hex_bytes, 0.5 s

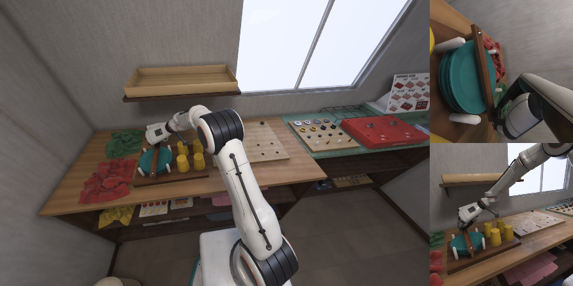R -370 632 649, -40 75 52, -85 -8 -53, 14, tips 20 40 176, 22 85 178, 10 65 89, -14 61 79, -31 59 72. Base. Head -8 45. Camera 1590, 0 70 71, 100 0 0

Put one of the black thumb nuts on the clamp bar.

7F681B80CA347BCA80FFF800800800800800800800800800800800800800800800800800800800800
